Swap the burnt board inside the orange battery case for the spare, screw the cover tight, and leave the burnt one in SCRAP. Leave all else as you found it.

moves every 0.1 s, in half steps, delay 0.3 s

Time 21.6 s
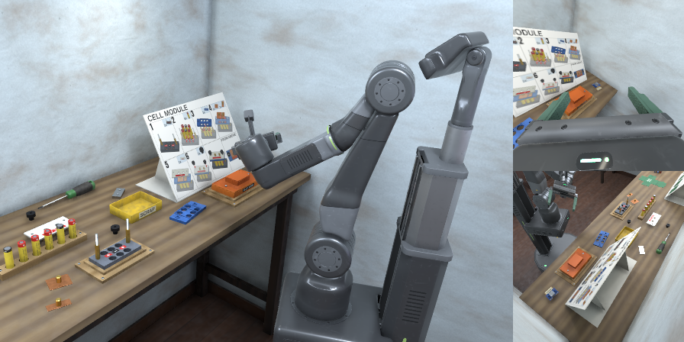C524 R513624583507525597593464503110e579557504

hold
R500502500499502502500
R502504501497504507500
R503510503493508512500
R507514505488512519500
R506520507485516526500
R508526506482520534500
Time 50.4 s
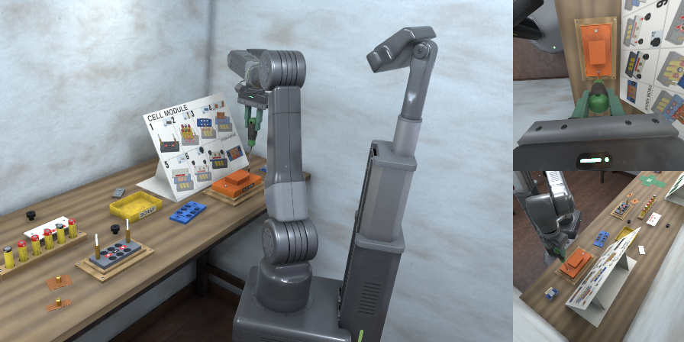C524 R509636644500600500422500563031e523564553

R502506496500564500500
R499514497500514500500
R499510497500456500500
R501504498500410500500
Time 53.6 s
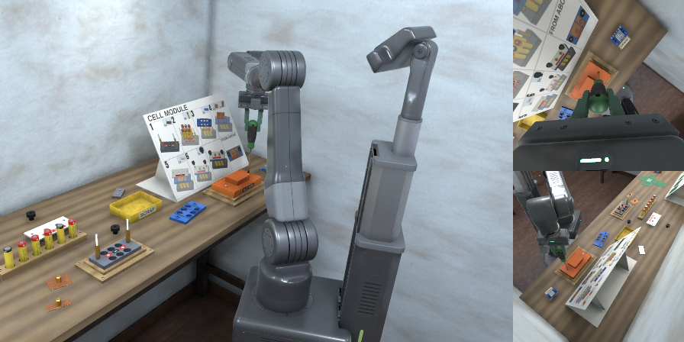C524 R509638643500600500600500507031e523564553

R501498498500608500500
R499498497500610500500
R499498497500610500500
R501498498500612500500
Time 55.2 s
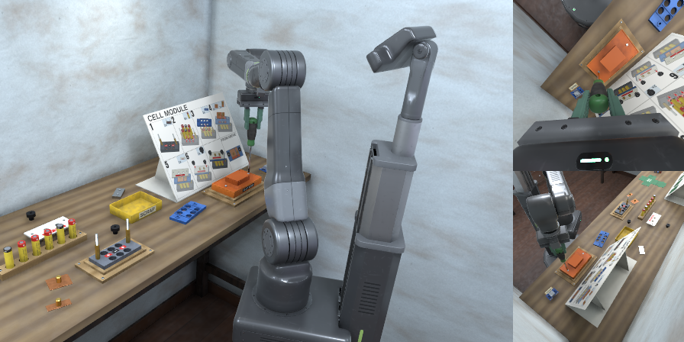C524 R509636643500600500402500482031e523564552

R501500498500612500500
R501498498500612500500
R499498497500610500500
R500500496502602501500
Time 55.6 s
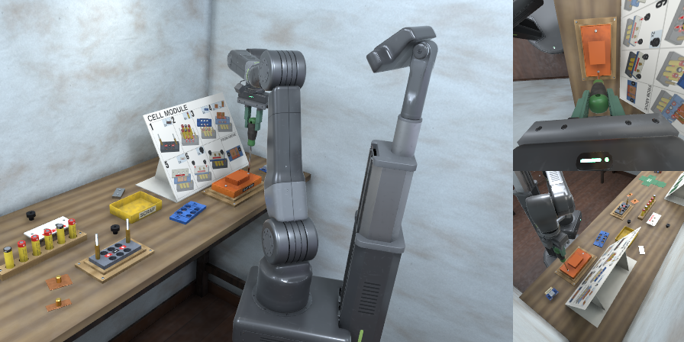C524 R509636643500600500422500563031e523564553

R502508496502564501500
R501514498500514500500
R500510500500456500500
R500504500500410500500
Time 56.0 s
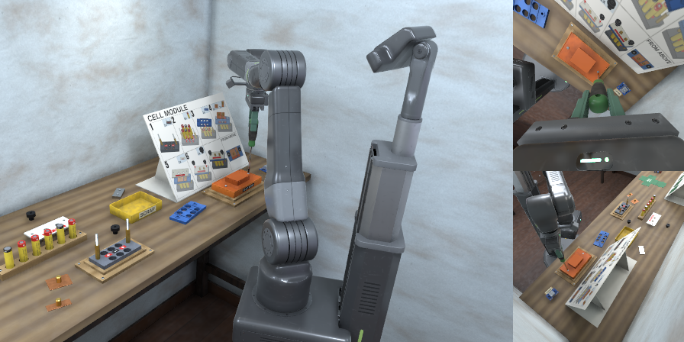C524 R509636643500600501489499599031e523564552

R500504500501392498500
R499504497501388498500
R501504498501386498500
R501504498500386500500
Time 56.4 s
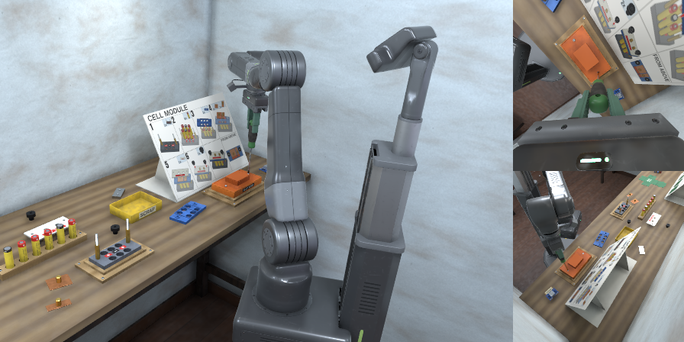C524 R509638643499600500450500586031e523564553

R500504500500386500500
R499504497501386498500
R499504497503388499500
R501504498503388499500
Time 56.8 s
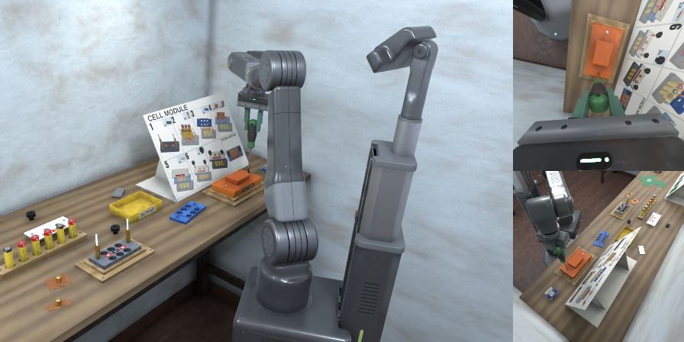C524 R509638643499600500404499529031e523564553

R500504500501386498500
R498504499501386498500
R499504497503386499500
R501504498503386499500
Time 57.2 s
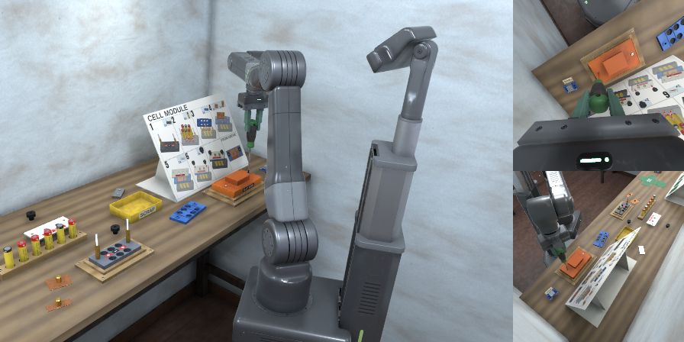C524 R509638643499600500421499438031e523564553

R500504500501386498500
R500504500501386498500
R501504498503388499500
R501504498502388501500
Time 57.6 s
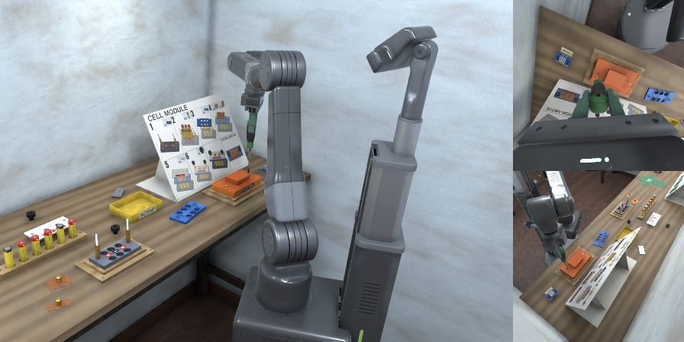C524 R509638643500600500496500400031e523564553

R501504498503386499500
R499504497503386499500
R501504498503386499500
R500504500500394500500
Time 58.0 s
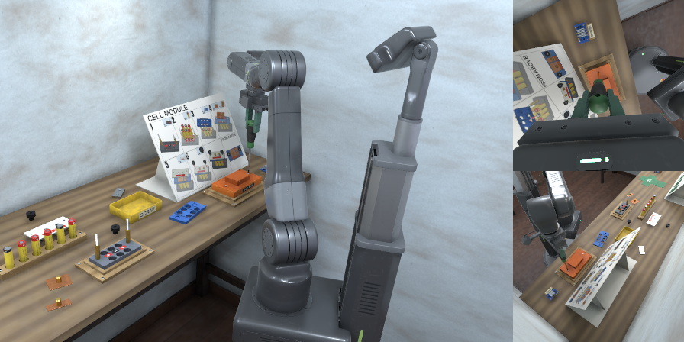C524 R509638643499600500572500431031e523564553

R500504500500434500500
hold
hold
hold
